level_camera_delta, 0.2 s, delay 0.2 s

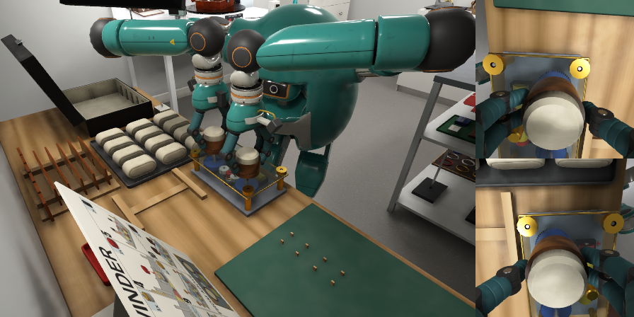R -61 383 637, 1 100 0, 74 -1 67, 49, tips 0 -33 145, 12 33 146, -12 33 147. L 17 384 543, 1 100 0, -76 1 -65, 49, tips 0 33 144, 12 -33 146, -12 -33 146. Base. Camera 1291, 0 57 82, 100 1 0

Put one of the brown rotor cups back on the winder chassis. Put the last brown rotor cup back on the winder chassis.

R498513498500500500485t500540482i500468489m500467489 L500514500500500500485t500461483i500532490m500532490
